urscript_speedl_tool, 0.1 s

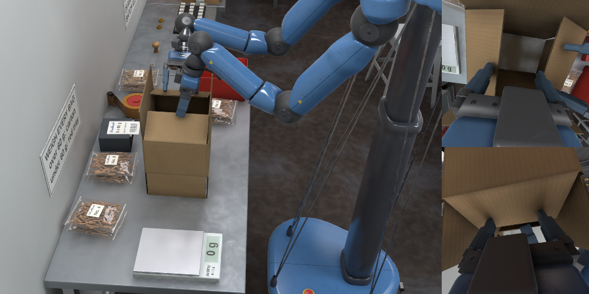R -112 1030 1524, -5 71 -70, 100 0 -7, 94. L -99 1015 1421, -25 97 1, 7 1 100, 94. Base. Camera 2112, 1 64 77, 100 -2 0

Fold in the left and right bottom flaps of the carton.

speedl(in_tool([0.036, 0.006, 0.068, 0.04, 0.08, -0.02]), a=5) # right
rq_move(0) # right
speedl(in_tool([-0.010, 0.031, 0.089, -0.02, -0.28, 0.01]), a=5) # left
rq_move(0) # left
set_base([0.000, 0.000, 0.00])
